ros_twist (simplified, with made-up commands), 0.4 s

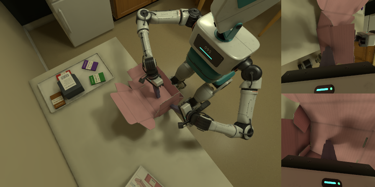R 462 4 796, 1 47 -88, 0 -88 -47, 0. L 448 124 849, 0 -67 -75, 1 -75 67, 0. Base. Camera 794 265 1808, -22 -31 -92, -83 56 1

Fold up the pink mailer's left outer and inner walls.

right_twist: {linear: {x: 0.000, y: 0.000, z: 0.000}, angular: {x: 0.00, y: 0.00, z: 0.00}}
right_gripper: {position: 0.000}
left_twist: {linear: {x: -0.123, y: 0.117, z: -0.014}, angular: {x: 0.08, y: 0.01, z: 0.12}}
left_gripper: {position: 0.000}
cmd_vel: {linear: {x: 0.000, y: 0.000}, angular: {z: 0.000}}
